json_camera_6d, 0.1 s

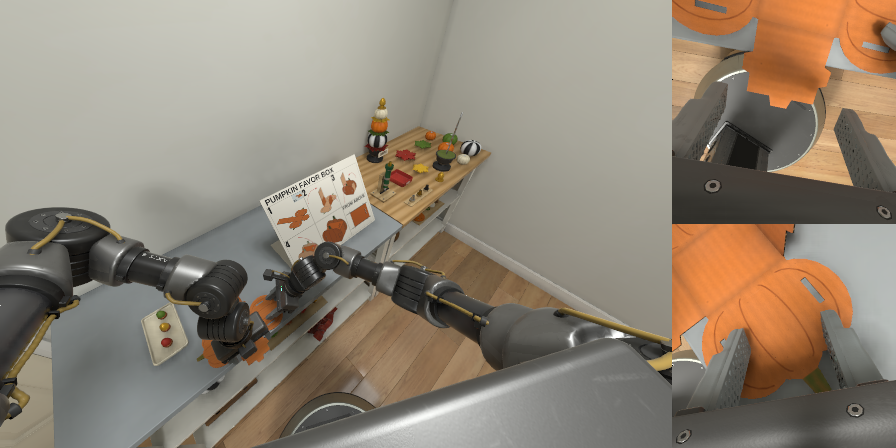R -211 264 717, -65 62 43, -23 -71 67, 54. L -224 325 594, -4 66 75, 77 -46 44, 81. Base. Camera 719, 0 -69 -72
{"right": {"position": [-0.211, 0.264, 0.717], "rotation": [-0.720, -0.339, -0.605, -0.229, -0.707, 0.669], "gripper": 0.054}, "left": {"position": [-0.224, 0.325, 0.594], "rotation": [-0.637, -0.594, 0.491, 0.770, -0.460, 0.442], "gripper": 0.081}, "base": [0.000, 0.000, 0.000]}

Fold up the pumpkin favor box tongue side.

{"right": {"position": [-0.211, 0.266, 0.719], "rotation": [-0.724, -0.336, -0.602, -0.228, -0.707, 0.669], "gripper": 0.054}, "left": {"position": [-0.220, 0.353, 0.616], "rotation": [-0.638, -0.565, 0.523, 0.770, -0.463, 0.439], "gripper": 0.080}, "base": [0.000, 0.000, 0.000]}
